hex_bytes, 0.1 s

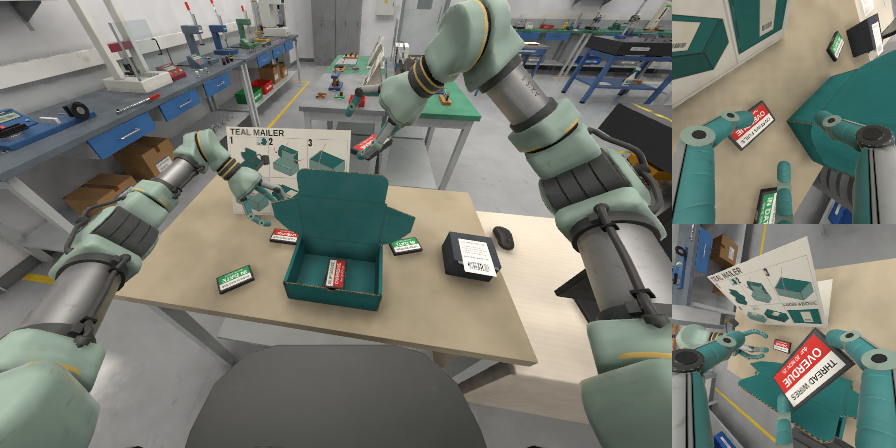R 68 222 511, -51 76 41, 63 65 -41, 102, tips 0 -57 146, 52 30 146, -53 30 146. L -175 449 504, 63 77 -11, 76 -64 -12, 78, tips 0 47 147, 40 -23 147, -41 -23 147. Base. Head 0 45. Camera 579, 0 71 70, 100 0 0

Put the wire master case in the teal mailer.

6F280C78480C7D37A66308008008008008008008008008008047C087180080080073C800800800800800800800800800800800800800800
